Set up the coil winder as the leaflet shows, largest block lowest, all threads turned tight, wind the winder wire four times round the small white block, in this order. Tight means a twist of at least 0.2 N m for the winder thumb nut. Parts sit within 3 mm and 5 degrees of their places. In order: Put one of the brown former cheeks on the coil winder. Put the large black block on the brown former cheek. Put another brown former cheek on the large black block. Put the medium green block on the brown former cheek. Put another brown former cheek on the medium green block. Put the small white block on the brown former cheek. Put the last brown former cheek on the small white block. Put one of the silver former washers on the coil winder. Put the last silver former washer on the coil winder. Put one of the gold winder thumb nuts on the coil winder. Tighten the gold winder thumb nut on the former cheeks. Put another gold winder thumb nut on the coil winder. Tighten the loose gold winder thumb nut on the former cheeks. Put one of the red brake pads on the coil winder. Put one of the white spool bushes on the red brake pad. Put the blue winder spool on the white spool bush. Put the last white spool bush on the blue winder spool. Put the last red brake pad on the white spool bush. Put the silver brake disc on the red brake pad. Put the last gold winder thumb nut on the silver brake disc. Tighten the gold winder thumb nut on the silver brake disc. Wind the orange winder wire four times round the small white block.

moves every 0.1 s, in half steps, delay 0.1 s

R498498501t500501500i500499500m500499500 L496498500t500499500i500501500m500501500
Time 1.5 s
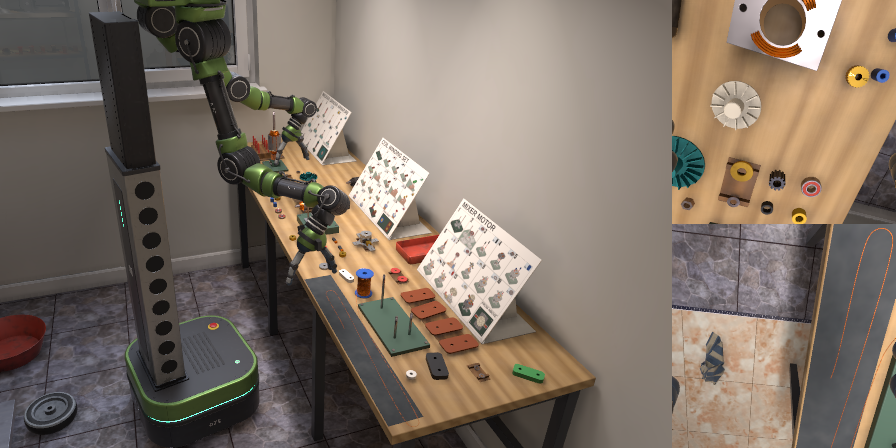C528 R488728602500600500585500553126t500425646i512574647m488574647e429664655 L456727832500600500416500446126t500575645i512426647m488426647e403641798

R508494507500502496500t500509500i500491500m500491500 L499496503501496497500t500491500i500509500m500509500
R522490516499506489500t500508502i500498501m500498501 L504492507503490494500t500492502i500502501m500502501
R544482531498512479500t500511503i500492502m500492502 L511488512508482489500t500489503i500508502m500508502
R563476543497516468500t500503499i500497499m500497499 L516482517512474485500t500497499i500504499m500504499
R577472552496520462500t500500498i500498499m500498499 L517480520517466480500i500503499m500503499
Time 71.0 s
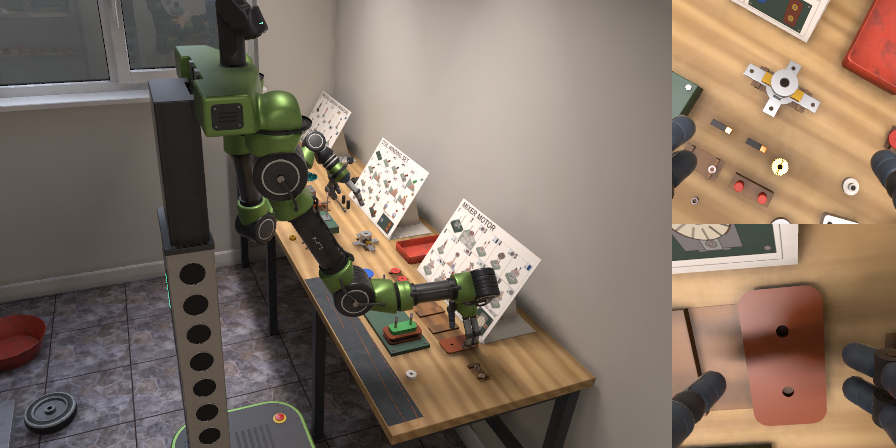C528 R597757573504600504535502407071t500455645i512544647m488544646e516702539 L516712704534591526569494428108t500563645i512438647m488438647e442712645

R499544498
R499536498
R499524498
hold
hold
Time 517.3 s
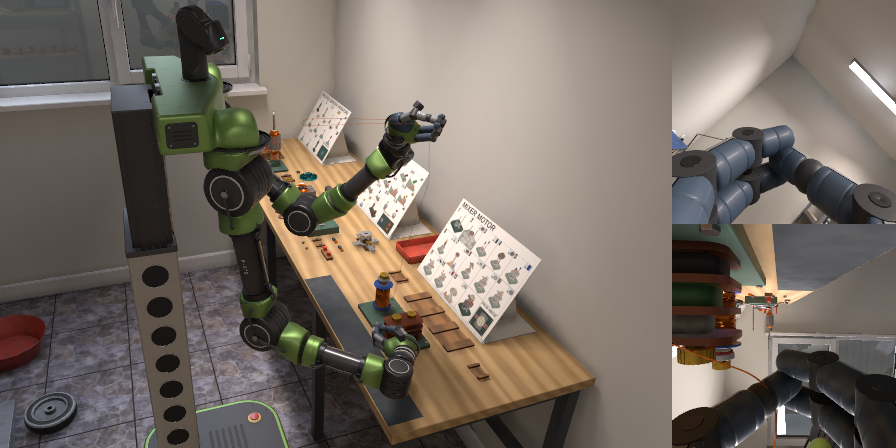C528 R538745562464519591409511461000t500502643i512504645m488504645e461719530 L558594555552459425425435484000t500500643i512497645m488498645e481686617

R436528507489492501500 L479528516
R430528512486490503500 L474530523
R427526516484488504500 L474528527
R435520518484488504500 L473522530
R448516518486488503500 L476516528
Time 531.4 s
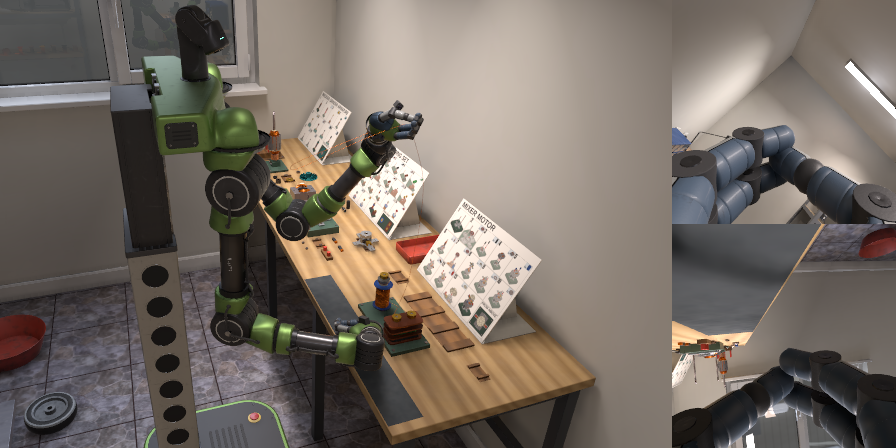C528 R512753576447535577418498443000t500497644i512506646m488506646e442720535 L548599570552459425425435484000t500500643i512497645m488498645e474696626

R513488455502502499500
R522482425503504501500
R527478405503506501500i500499500
R532476393504506503500
R536472388504506500500
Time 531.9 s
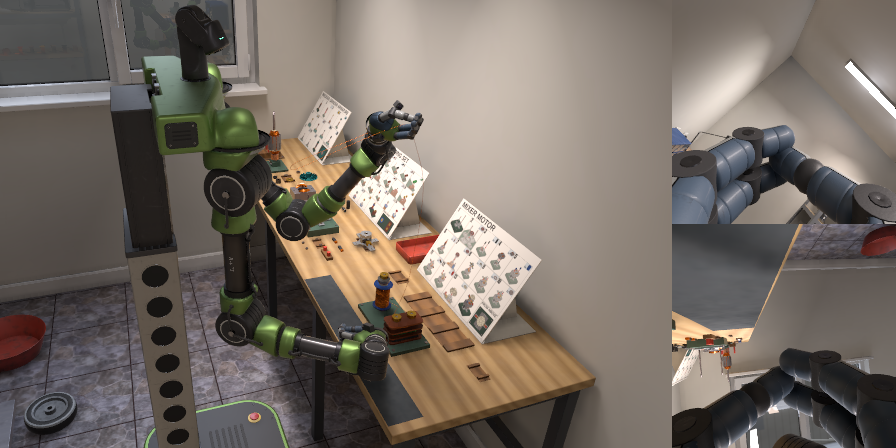C528 R515751564449534579416499446000t500497644i512506646m488506646e446720535 L548599570552459425425435484000t500500643i512497645m488498645e474696626

R542470390506506499500t500494501i500504500m500505500
R546468390510508497500t500483502i500514501m500514501
R551466394512510498500t500475501i500515500m500515500
R554464397514512497500t500495500i500502500m500502500
R563462408516512496500t500495500i500505500m500505500
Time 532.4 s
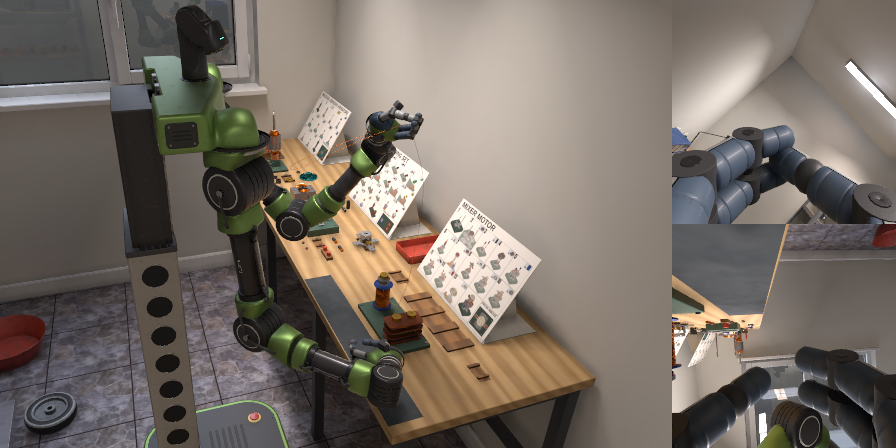C528 R525745542454529584413503451021t500479646i512517647m488517647e458719529 L548599570552459425425435484000t500500643i512497645m488498645e474696626

R575460424515512494500t500492500i500511500m500511500
R586462453516512496500t500482500i500520500m500520500
R594464482514510497500
R599468507513510500500m500510500
R596470520511510499500
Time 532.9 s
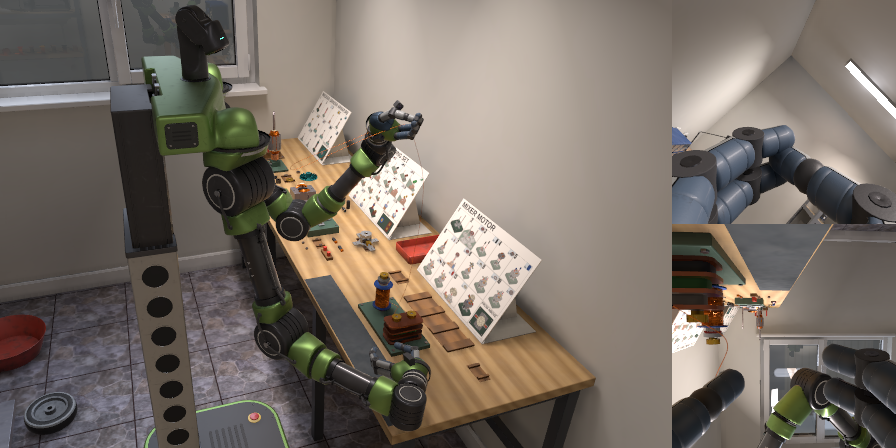C528 R541737530461521590409510459051t500465646i512533647m488533647e473716519 L548599570552459425425435484000t500500643i512497645m488498645e474696626

R584476522511508499500
R565482520509508500500
R539488514
hold
R504496503
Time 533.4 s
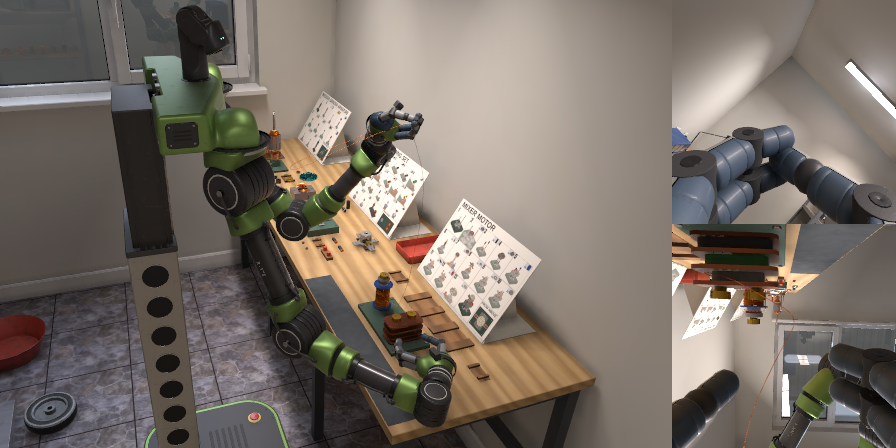C528 R556733533466515593408512464055t500463645i512536647m488535647e483712515 L548599570552459425425435484000t500500643i512497645m488498645e474696626

hold
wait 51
R496498505
R491496521
R483494541
R474492566
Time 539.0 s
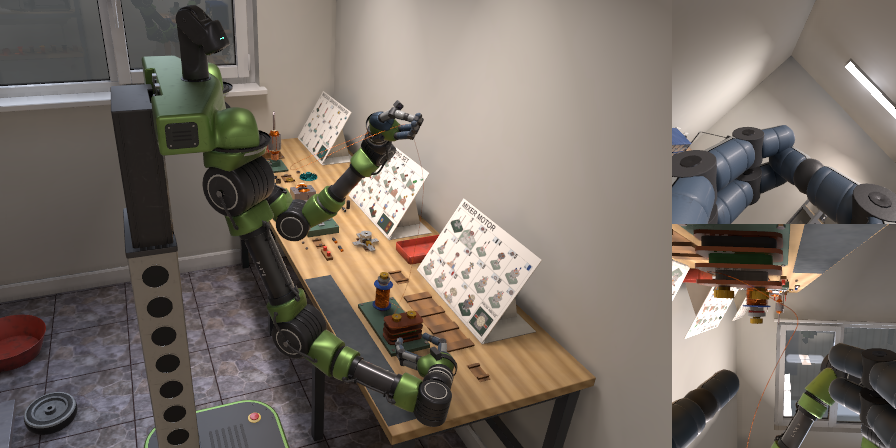C528 R556733534466515593407512464055t500463645i512536647m488535647e483712516 L548599570552459425425435484000t500500643i512497645m488498645e474696626

R467490583
R461490593
R462490595
R463492589
R466496581
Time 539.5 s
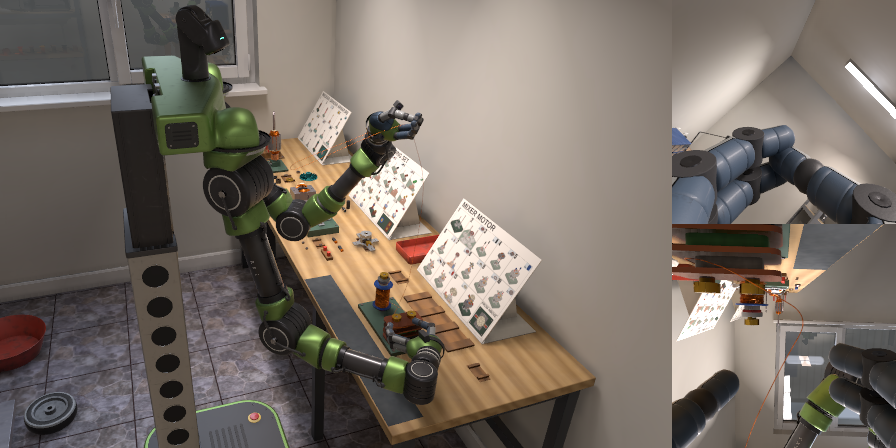C528 R551732550466515593407512464055t500463645i512536647m488535647e473716524 L548599570552459425425436484000t500500643i512497645m488498645e474696626

R468500573
R471504569
R474506566
R474508563
R476508558
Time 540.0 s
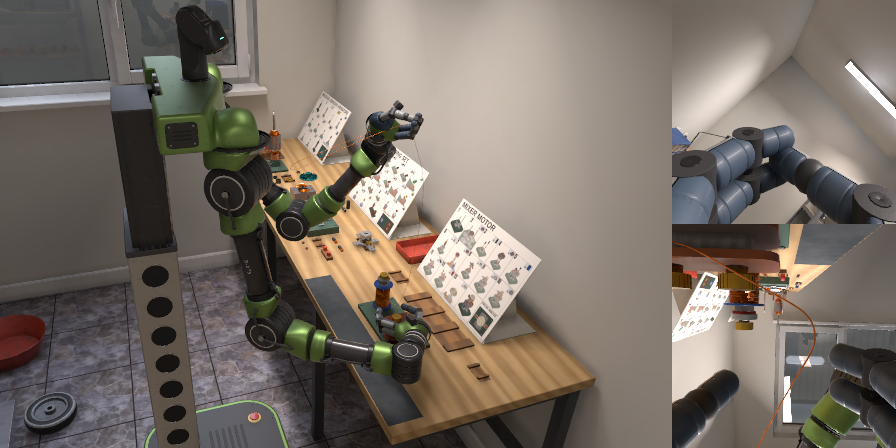C528 R545732565466515593407512464055t500463645i512536647m488535647e464719530 L548599570552459425425436484000t500500643i512497645m488498645e474696626

R479506550
R485504532
R491502518
hold
hold
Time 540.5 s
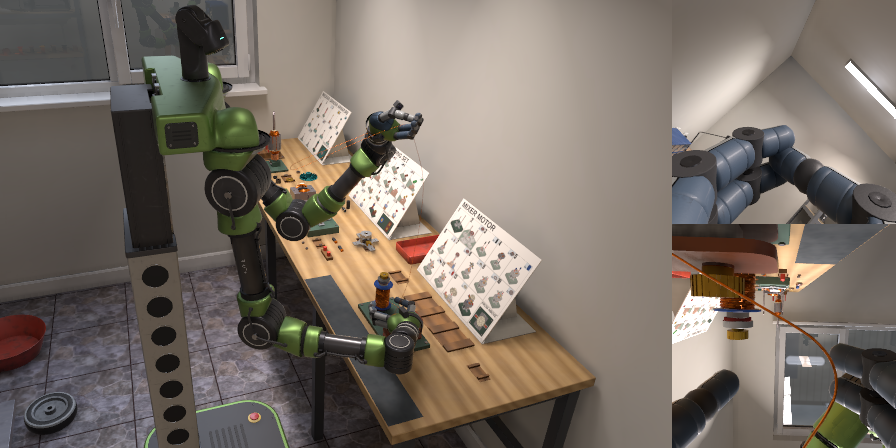C528 R542734574466515593407512464055t500463645i512536647m488535647e460719532 L548599570552459425425436484000t500500643i512497645m488498645e474696626

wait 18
Rt500503500i500497500m500497500
Rt500505500i500495500m500495500
Ri500495500m500495500
Rt500505500i500495500m500495500
Rt500505500i500495500m500495500
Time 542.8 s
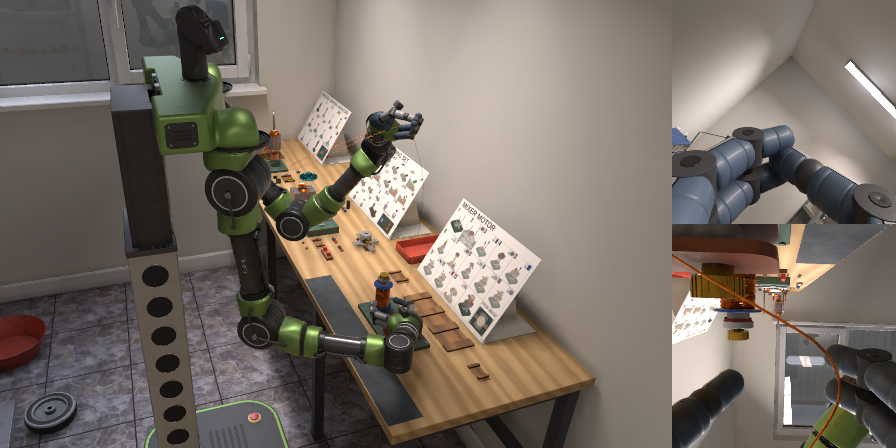C528 R542734574466515593407512464048t500467645i512532647m488532647e459719532 L548599570552459425425435484000t500500643i512497645m488498645e474696626

Rt500505500i500495500m500495500
Rt500505500i500495500m500495500
Rt500505500i500495500m500495500
Rt500505500i500495500m500495500
Rt500505500i500495500m500495500
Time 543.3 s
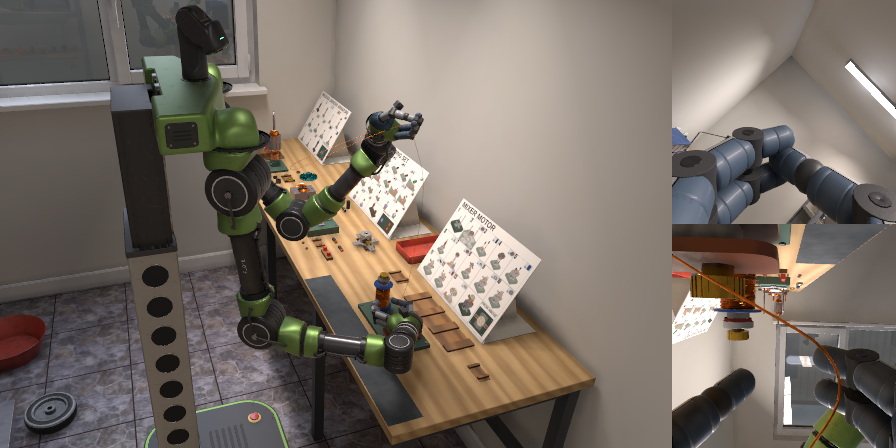C528 R542734574466515593407512464034t500474645i512525647m488525647e459719532 L548599570552459425425435484000t500500643i512497645m488498645e474696626

Rt500505500i500495500m500495500
Rt500505500i500495500m500495500
Rt500505500i500495500m500495500
Rt500505500i500495500m500495500
Rt500505500i500495500m500495500
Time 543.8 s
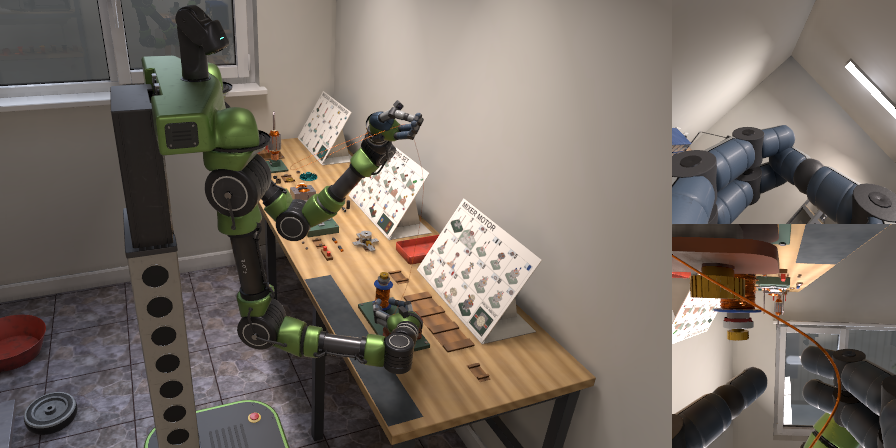C528 R542734574466515593407512464019t500482645i512518647m488518647e459719532 L548599570552459425425435484000t500500643i512497645m488498645e474696626

Rt500505500i500495500m500495500
Rt500505500i500495500m500495500
Rt500505500i500494500m500495500
Rt500505500i500494500m500495500
Rt500505500i500494500m500494500
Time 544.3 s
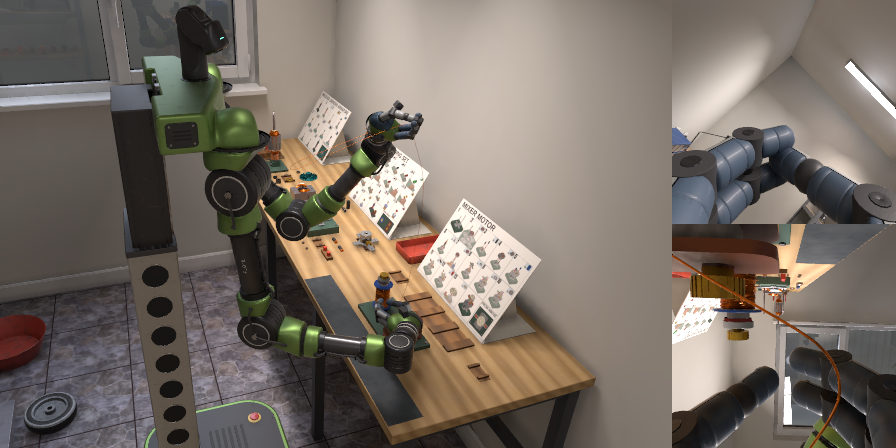C528 R542734574466515593407512464005t500489646i512511647m488511647e459719532 L548599570552459425425435484000t500500643i512497645m488498645e474696626

Rt500505500i500495500m500494500
Rt500505498i500495498m500495498
Rt500513494i500489495m500490495
Rt500517491i500486493m500487493
hold
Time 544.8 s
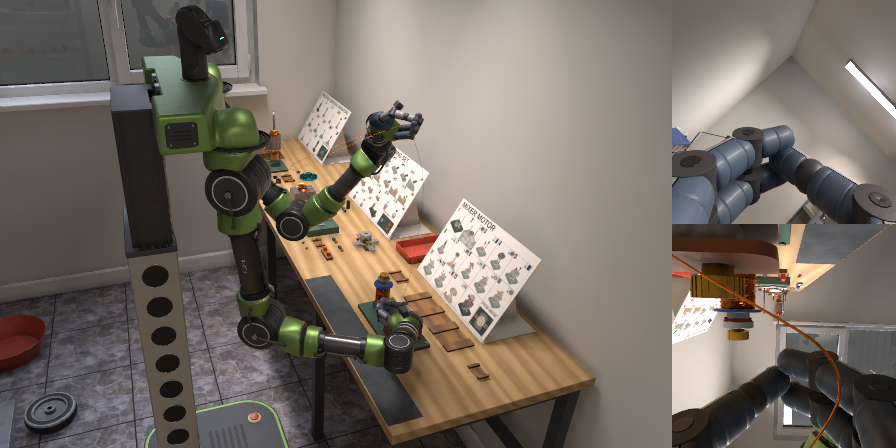C528 R542734574466515593407512464000t500496645i512504646m488504646e459719532 L548599570552459425425435484000t500500643i512497645m488498645e474696626

Rt500508496i500493497m500493497
Rt500501500i500498500m500499500
Rt500499500i500500501m500500501
Ri500499500
Rt500500499i500499500
Ri500499499m500499499
hold
Rt500502500i500499499
hold
Rm500499500
hold
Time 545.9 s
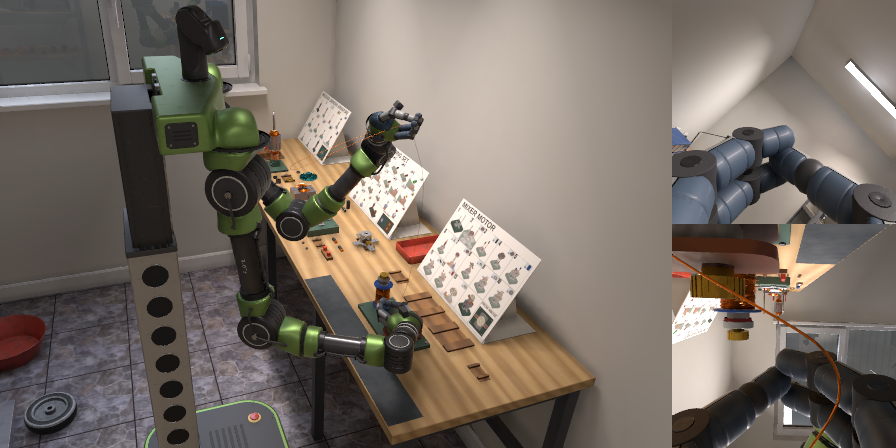C528 R542734574466515593407512464000t500496645i512504646m488504646e459719532 L548599570552459425425435484000t500500643i512497645m488498645e474696626

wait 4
R487504493497498499500 L497502499499500503500
R475512486495496498500 L499504494496502505500
R460524476491494500500 L502508490493506508500
R451534471490492498500 L504512486489508510500
R449542468488492499500 L503512485489508513500
R449546468488492499500 L505514484489508513500
